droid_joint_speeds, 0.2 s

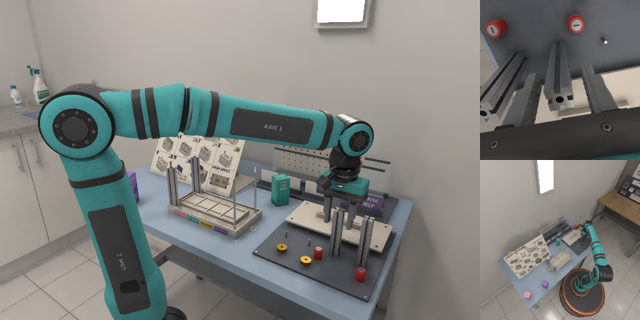R joints 53 -13 115 0 78 -42, 337 -370 932, 0 0 -100, 19 98 0, 46. Base. Camera -402 -427 1377, 85 37 -37, 40 -92 -1

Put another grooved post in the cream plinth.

[0.01, 0.00, 0.01, 0.00, -0.01, -0.01, 0.58, 0.000, 0.000, 0.00]
